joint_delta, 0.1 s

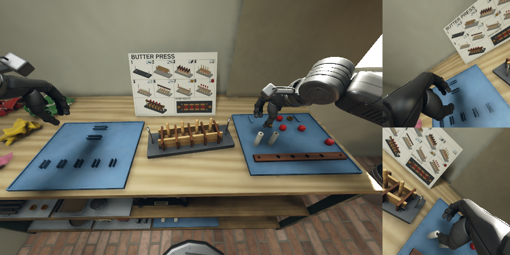R joints 107 53 -89 109 71 -70 48, 547 -199 153, -1 0 -100, 98 20 -1, 36, tips 15 21 124, 24 72 126, 7 72 125, -10 41 66, -21 39 59. L joints 92 87 -52 120 78 -92 45, 417 415 238, 0 0 -100, -97 -26 0, 26, tips 15 -26 124, 24 -67 126, 7 -68 125, -10 -40 66, -21 -39 60. Torso joints 191. Base. Head 6 37. Camera 153 9 496, 69 8 -72, 10 -99 -1

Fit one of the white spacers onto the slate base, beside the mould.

R462533483513464544496499t500500500i500500500m500500500r500500500l499500499 L498500498500499502500499t500501500i500500500m500500500r500500500l500500499 T501
